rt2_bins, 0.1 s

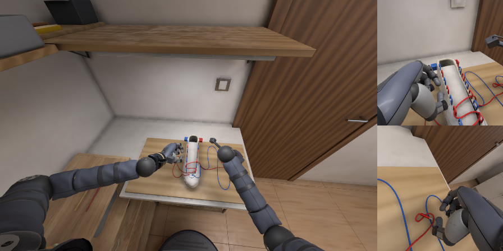R 516 -200 903, 0 0 -100, 61 -79 0, 5, tips 18 33 107, 18 62 108, 6 43 74, -10 40 66, -21 39 60. L 486 66 991, 20 -58 -79, -98 -4 -21, 5, tips 17 -33 106, 18 -61 108, 6 -43 74, -10 -40 66, -22 -39 60. Base. Camera 132 7 1561, 71 6 -70, 8 -100 0

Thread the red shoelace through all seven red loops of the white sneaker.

0 129 129 126 128 128 128 241 128 128 128 128 128 128 128 128 128 128 128 128 128 128 128 128 128 128 128 128 128 242 128 128 128 128 128 128 128 128 128 128 128 128 128 128 128 128 128 128
